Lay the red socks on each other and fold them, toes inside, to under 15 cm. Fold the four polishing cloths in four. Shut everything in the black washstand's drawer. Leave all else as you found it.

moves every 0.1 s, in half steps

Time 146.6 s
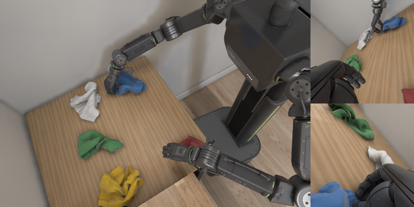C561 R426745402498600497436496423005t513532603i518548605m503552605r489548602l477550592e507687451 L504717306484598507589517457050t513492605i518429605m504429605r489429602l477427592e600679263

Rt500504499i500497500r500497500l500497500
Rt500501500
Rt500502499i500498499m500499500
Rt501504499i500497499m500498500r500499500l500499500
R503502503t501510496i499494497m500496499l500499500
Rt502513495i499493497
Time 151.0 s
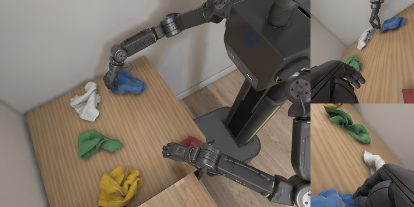C561 R427738403498600498436497423000t512538604i519544606m503541605r489542602l476544592e507685456 L504717306484598507589517457050t513492605i518429605m504429605r489429602l477427592e600679263

Rt500502499
Rt500501499i499498499m500501500
hold
Ri500498499m500501500
Rt500503499
R502496501
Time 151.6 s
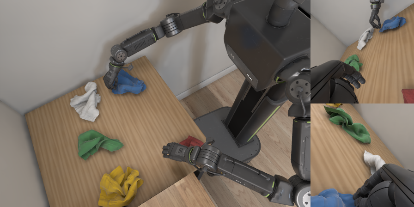C561 R427738403498600498436497423000t512536604i519541605m503541605r489542602l476544592e507685456 L504717306484598507589517457050t513492605i518429605m504429605r489429602l477427592e600679263

R509480499497496503500
R515460500491494505500t500502499
R522444500488492508500
R524438499487492510500i500501500
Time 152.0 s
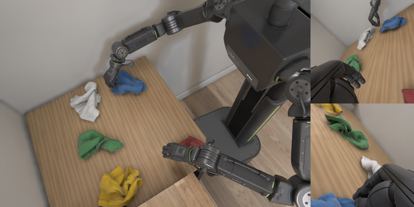C561 R429732403495600493438492422000t512536603i519541605m503541605r489542602l476544592e509685459 L504717306484598507589517457050t513492605i518429605m504429605r489429602l477427592e600679263

R524434499487492512500t500503499
R525436497487492510500
R527434492485490509500
R532432485484488508500
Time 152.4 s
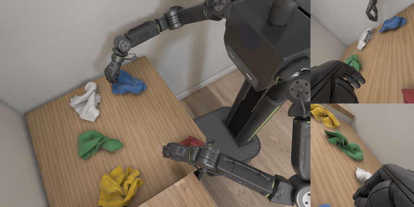C561 R433722402490598486443482420000t512536603i519542605m503541605r489542602l476544592e512683466 L504717306484598507589517457050t513492605i518429605m504429605r489429602l477427592e600679263

R534430480483488510500t500502499
R536430476483488510500
R536430476483488510500
R539432475484486508500i501501500
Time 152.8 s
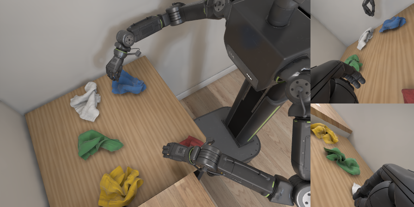C561 R438711398485596476449472419000t512536603i519542605m503541605r489542602l476544592e514681470 L504717306484598507589517457050t513492605i518429605m504429605r489429602l477427592e600679263

R537430474484486508500
R537430474484486508500e507486520
R537430474483488510500t499502499
R537430474483488510500
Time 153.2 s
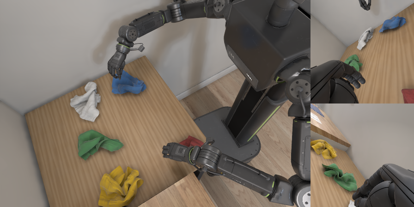C561 R443700393482593467457462418000t512536603i519541605m503541605r489542602l476544592e516679474 L504717306484598507589517457050t513492605i518429605m504429605r489429602l477427592e600679263

R541432469484486508500
R541434463482486506500m501500500
R544436457482486506500
R544438456482486506500
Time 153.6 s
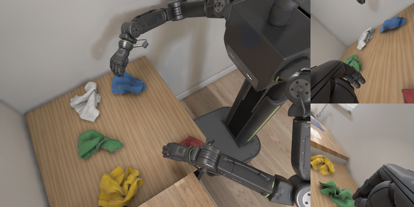C561 R449689387481588457464453419000t512536603i519541605m504541605r489542602l476544592e516678475 L504717306484598507589517457050t513492605i518429605m504429605r489429602l477427592e600679263

R545438454482486506500m499500500
R545438454481486505500m499500500
R545438454481486505500
R545436454481486505500
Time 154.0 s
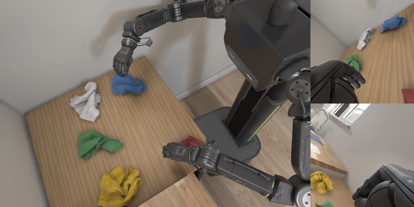C561 R456680379483583447472444422000t511536603i519541605m503541605r489542602l476544592e516679474 L504717306484598507589517457050t513492605i518429605m504429605r489429602l477427592e600679263

R544436456482486506500
R544436456482486506500t500502499
R545438454482486506500
R545438454482486506500
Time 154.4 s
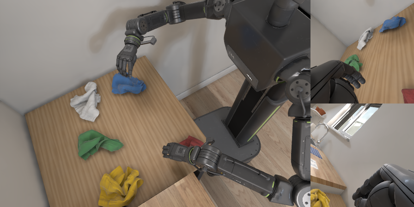C561 R463670372484577439479437425000t512536603i519541605m503541605r489542602l476544592e514680471 L504717306484598507589517457050t513492605i518429605m504429605r489429602l477427592e600679263

R545438454482486506500
R544440457482486506500
R533454468
R520472482490494502500
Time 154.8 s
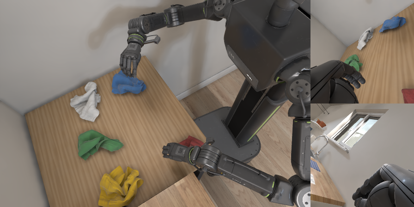C561 R469661365486572432486430430000t512536603i519541605m503541605r489542602l476544592e511682466 L504717306484598507589517457050t513492605i518429605m504429605r489429602l477427592e600679263

hold
hold
hold
R503500499500500500500
hold
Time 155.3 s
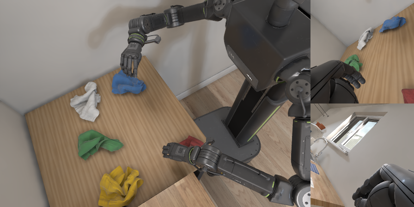C561 R469660364487570430487429431000t512536603i519541605m503541605r489542602l476544592e511682466 L504717306484598507589517457050t513492605i518429605m504429605r489429602l477427592e600679263

hold
R483526519507504499500
R465554537515510495500t500501500i500502501m500501500r500501500l500501500
R449578550522514494500t499493500i501508501m500506500r500507500l499505500
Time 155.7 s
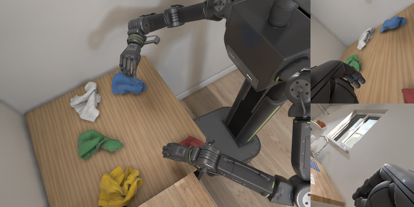C561 R467664366486573433485431429000t512536603i519542605m503541605r489542602l476544592e512682467 L504717306484598507589517457050t513492605i518429605m504429605r489429602l477427592e600679263

R442588556525514493500t499494500m500505500r500504500l500504500
R441590558525514493500t499488501i501512502m500509501r500507499l500507500
R441592558525516493500t500495501i499505500m500505501r500504500l501504500
R441592558525516493500t501492501i498507499m500509500r500508500l501507500
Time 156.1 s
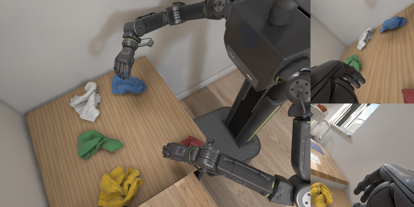C561 R457678375485581444476442422012t511527604i520553607m503549605r489549602l476551592e514681470 L504717306484598507589517457050t513492605i518429605m504429605r489429602l477427592e600679263

R441592558525516493500t501498501i498501499m500503500r500504500l501504500
R441592558526516494500t501493500i499506499m500507500r500508500l500508500
R442592556526516494500t501491500i500509500m500510500r500509500l500509500
R444594552527518492500r500509500l500509500
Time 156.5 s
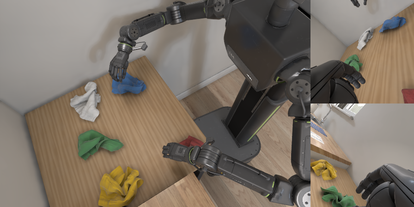C561 R448693385484589457467454418024t512520604i518558606m503557605r489557602l477559592e515681471 L504717306484598507589517457050t513492605i518429605m504429605r489429602l477427592e600679263

R445598549529522488500i500505500l500506500
R448600548529524486500t500498500
R449602546528524484500i499500499
R449602544528526484500
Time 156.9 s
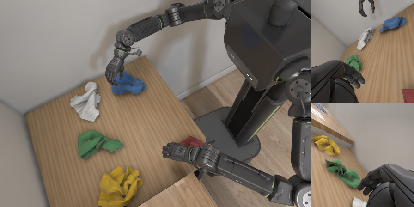C561 R439709393487595472455469416035t512515604i518563606m503563605r489563602l477564592e513682469 L504717306484598507589517457050t513492605i518429605m504429605r489429602l477427592e600679263

R449602544530526484500t500501500
R449602544530526484500
R453598541528524484500
R466572529522518489500
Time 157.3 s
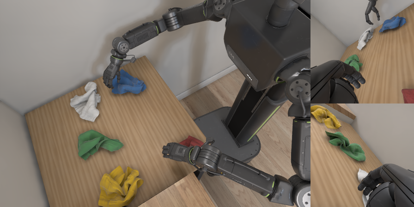C561 R431726400493599489441487420034t512516604i518563605m503563605r489563602l477565592e510683462 L504717306484598507589517457050t513492605i518429605m504429605r489429602l477427592e600679263

hold
hold
hold
hold
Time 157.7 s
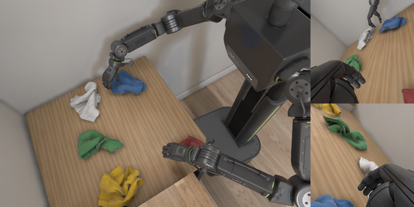C561 R428731403495600495438493422034t512516604i518563605m503563605r489563602l477565592e508684460 L504717306484598507589517457050t513492605i518429605m504429605r489429602l477427592e600679263

R502498501500500500500
R500500500501502498500t500499500
R494506498505508493500
R488514497511514489500i500501500r500501500l500501500
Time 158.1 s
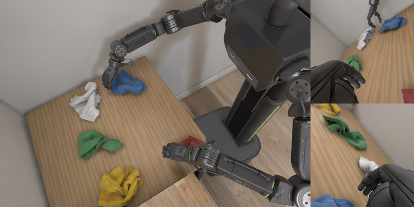C561 R428732403496600495437494423034t512516604i518563605m503563605r489563602l477565592e508684459 L504717306484598507589517457050t513492605i518429605m504429605r489429602l477427592e600679263

R484520496514518486500
R483522495518522483500m501501500
R483524495518522483500
R483524495518522483500
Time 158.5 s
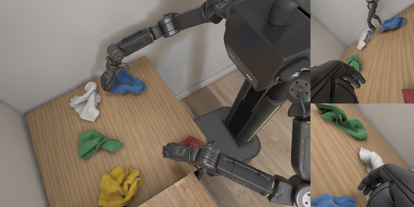C561 R425735402505600504429506430035t512515604i518563605m504564605r489564602l477565592e504683452 L504717306484598507589517457050t513492605i518429605m504429605r489429602l477427592e600679263

R486524497516516487500
R493524497513510490500
R498522499509504493500
R502524501507502494500
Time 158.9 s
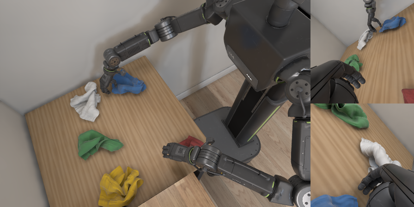C561 R424739402512599510425515436036t512515604i518563605m504564605r489564602l477565592e501682446 L504717306484598507589517457050t513492605i518429605m504429605r489429602l477427592e600679263

R502524501505500493500
R503522499505500493500
R502516501
R503508499
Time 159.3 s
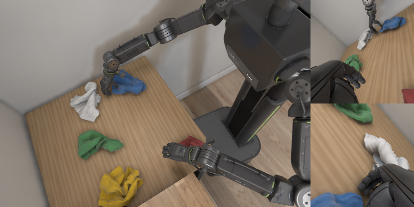C561 R424743402515598513425520437036t512515604i518563605m504564605r489564602l477565592e500682442 L504717306484598507589517457050t513492605i518429605m504429605r489429602l477427592e600679263

hold
hold
hold
R503500503t500501500r500498500l500498500
R505500504t501506500i500498500m500498500r500496500l500496500
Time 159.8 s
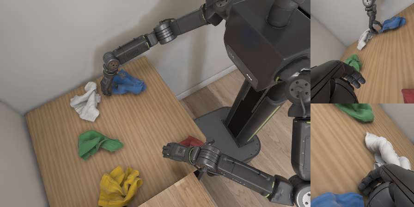C561 R424744402516598513425521437035t512516604i518563605m504564605r489563602l477565592e500682442 L504717306484598507589517457050t513492605i518429605m504429605r489429602l477427592e600679263

R507500505t500502500i500499500r500498500l500499500
R507500505t500504500i500496500m500495500r500495500l500496500
R508500506t500503500i500496500m500495500l500496500
R508500506m500495500r500495500l500495500
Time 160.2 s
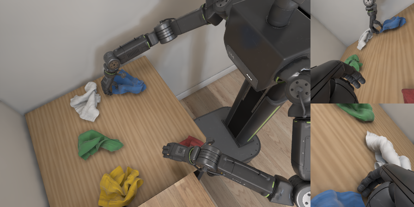C561 R424744403516598513425521437026t513520604i518559605m504559605r489558602l477560592e500683443 L504717306484598507589517457050t513492605i518429605m504429605r489429602l477427592e600679263

R508500506t500503500i500496500m500495500l500496500
R507500505t500503500i500496500m500495500r500496500l500495500
R507500505t500503500
R507500505t500503500i500496500m500495500r500495500l500495500
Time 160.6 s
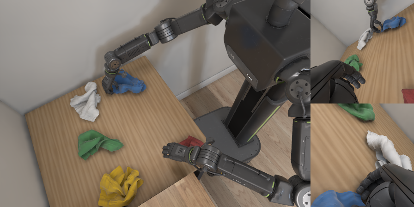C561 R425744403516598513425521437018t513524604i517555605m504553605r489554602l476555592e501683444 L504717306484598507589517457050t513492605i518429605m504429605r489429602l477427592e600679263

R508500506t500503500i500497500
R508500506t500503500i500497500m500495500r500495500l501496500
R508500506t500504500i500496500
R508500506t500504500m500495500r500495500l500495500
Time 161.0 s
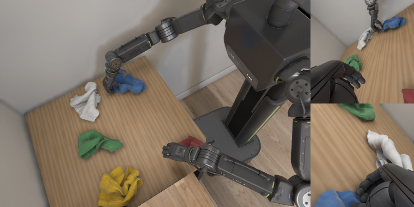C561 R426745404516598513425521437010t513527604i517551605m504548605r489549602l477550592e502684445 L504717306484598507589517457050t513492605i518429605m504429605r489429602l477427592e600679263

R508500506t500504500i500496500m500495500r500495500l500494500
Rt500504500i500496500m500495500r500495500
Rt500504500i500496500m500494499r500495500l500494500
R504500502t500504500i500496500m500494499r500495500l500494500
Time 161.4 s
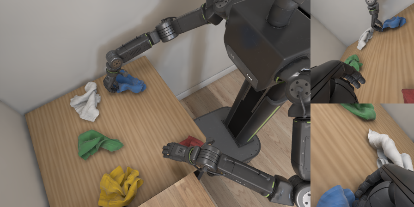C561 R427745405516598513425521437001t513531605i517547605m504542605r489543602l476544592e502684447 L504717306484598507589517457050t513492605i518429605m504429605r489429602l477427592e600679263

Rt500505500i500496500m500495500r500495500
R504498502t500506500i500495500
R504488502496498505500t500507500i500495500m500497500
R506476502492496508500t500508499i500494499
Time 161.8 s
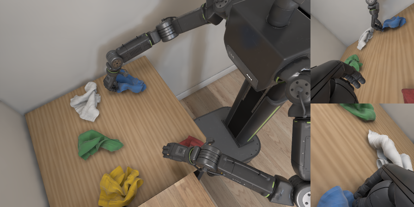C561 R427744405515598513425519436000t513534606i518543606m504539606r489539602l477540592e502684447 L504717306484598507589517457050t513492605i518429605m504429605r489429602l477427592e600679263

R505468504491494511500t500507498i500497499m500498499
R507464505488494513500t501514495i499493497m500496497
R505462504488494513500t502522491i499489495m500494496
R506462502488494513500t502524489i499487494m501493496
